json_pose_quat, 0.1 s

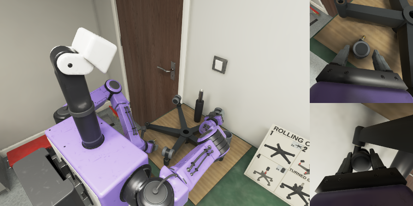R 802 -95 129, 97 18 -18, -25 86 -44, 49. L 379 93 58, 66 22 -72, 32 -95 -1, 70. Base. Camera -94 -414 904, 57 55 -62, 68 -74 -3
{"right": {"position": [0.802, -0.095, 0.129], "rotation": [0.634, -0.245, 0.728, -0.087], "gripper": 0.049}, "left": {"position": [0.379, 0.093, 0.058], "rotation": [0.062, -0.916, -0.148, -0.368], "gripper": 0.070}, "base": [0.000, 0.000, 0.000]}

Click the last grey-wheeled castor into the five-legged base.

{"right": {"position": [0.800, -0.094, 0.129], "rotation": [0.635, -0.237, 0.731, -0.085], "gripper": 0.040}, "left": {"position": [0.389, 0.097, 0.037], "rotation": [0.061, -0.916, -0.147, -0.368]}}
